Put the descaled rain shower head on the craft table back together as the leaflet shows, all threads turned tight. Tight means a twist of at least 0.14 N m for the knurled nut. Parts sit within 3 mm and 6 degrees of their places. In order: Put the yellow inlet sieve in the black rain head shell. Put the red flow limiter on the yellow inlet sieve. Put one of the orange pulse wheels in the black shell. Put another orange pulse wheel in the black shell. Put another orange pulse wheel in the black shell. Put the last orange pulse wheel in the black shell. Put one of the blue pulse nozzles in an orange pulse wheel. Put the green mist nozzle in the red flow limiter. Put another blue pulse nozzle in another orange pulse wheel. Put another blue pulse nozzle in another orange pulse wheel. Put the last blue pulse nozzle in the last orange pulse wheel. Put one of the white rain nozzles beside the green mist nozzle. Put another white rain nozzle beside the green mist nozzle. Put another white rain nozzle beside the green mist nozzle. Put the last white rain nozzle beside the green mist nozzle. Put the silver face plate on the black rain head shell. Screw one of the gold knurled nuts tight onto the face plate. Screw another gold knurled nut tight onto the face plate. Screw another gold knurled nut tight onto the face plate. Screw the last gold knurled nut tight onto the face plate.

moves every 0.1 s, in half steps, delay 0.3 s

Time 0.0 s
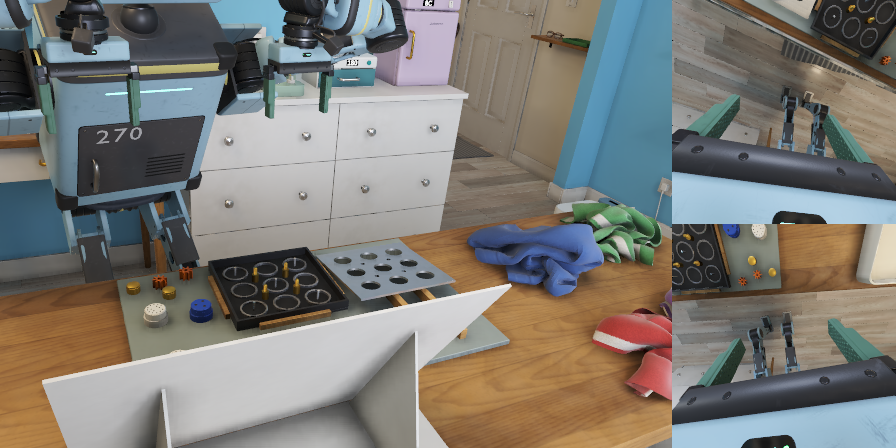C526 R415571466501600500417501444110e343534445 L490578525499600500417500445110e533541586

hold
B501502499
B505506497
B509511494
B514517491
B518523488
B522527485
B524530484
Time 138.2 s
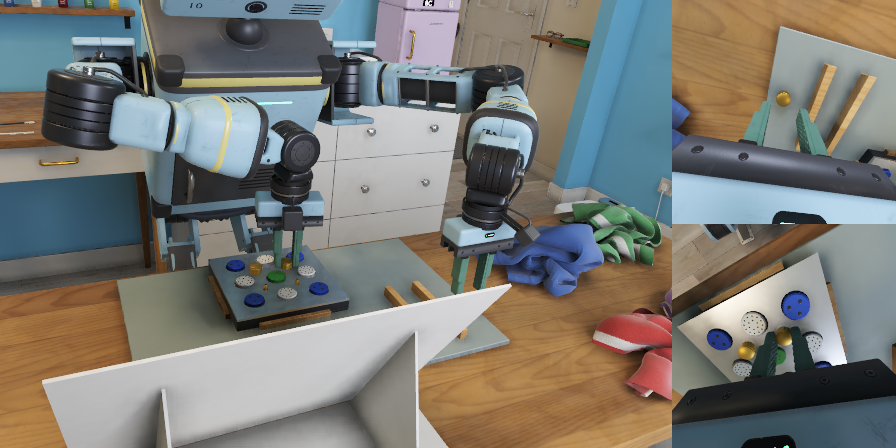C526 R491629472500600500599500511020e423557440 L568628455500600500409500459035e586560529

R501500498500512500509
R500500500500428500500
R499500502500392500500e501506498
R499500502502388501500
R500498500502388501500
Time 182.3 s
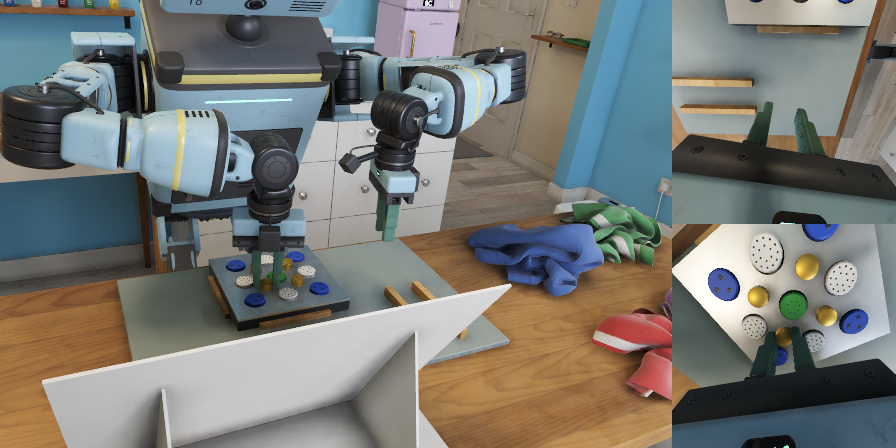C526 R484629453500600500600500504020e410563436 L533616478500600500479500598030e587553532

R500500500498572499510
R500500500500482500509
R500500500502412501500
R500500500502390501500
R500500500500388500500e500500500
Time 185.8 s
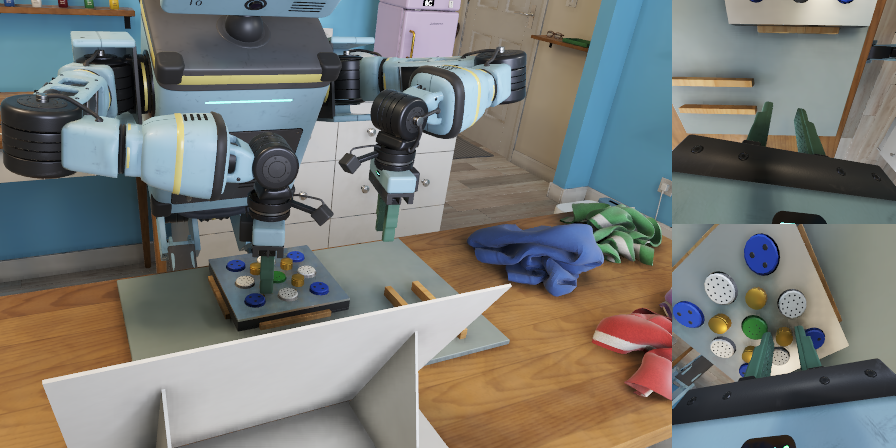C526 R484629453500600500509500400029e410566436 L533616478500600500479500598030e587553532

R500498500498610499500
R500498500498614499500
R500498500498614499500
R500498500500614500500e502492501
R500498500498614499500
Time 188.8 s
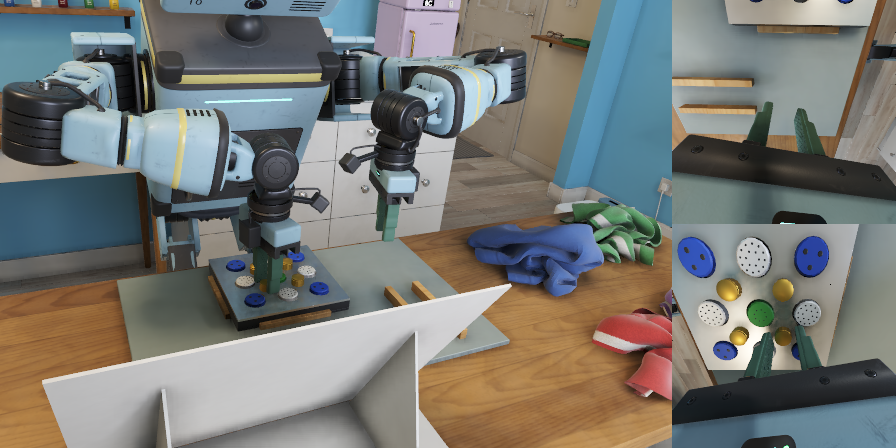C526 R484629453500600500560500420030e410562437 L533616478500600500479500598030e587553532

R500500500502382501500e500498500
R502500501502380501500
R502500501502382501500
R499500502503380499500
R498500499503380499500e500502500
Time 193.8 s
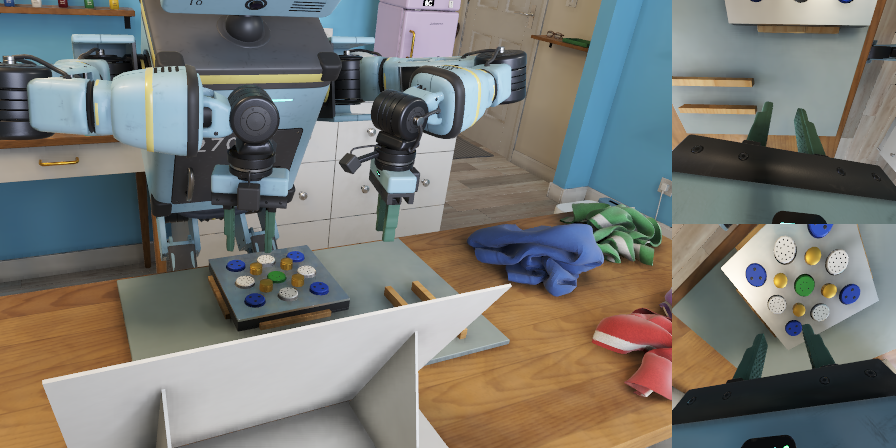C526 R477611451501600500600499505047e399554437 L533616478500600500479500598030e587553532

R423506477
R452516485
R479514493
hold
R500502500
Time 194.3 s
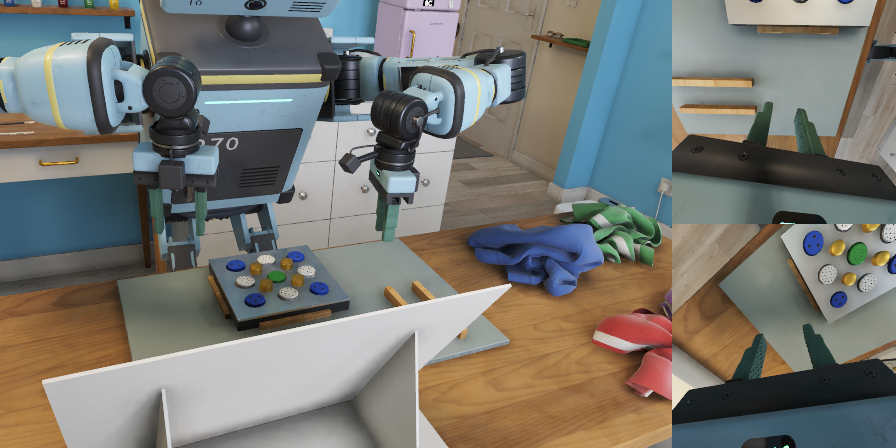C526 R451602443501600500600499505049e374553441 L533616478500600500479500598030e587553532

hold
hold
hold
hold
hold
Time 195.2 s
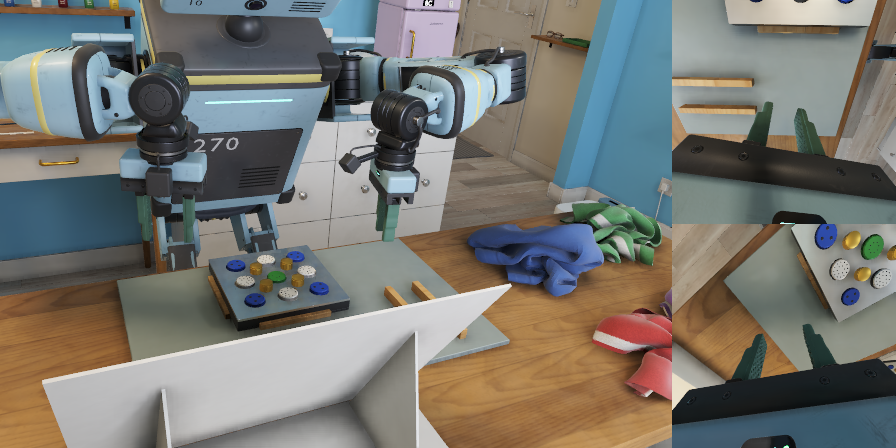C526 R448604442500600500600500505049e371555442 L533616478500600500479500598030e587553532

done
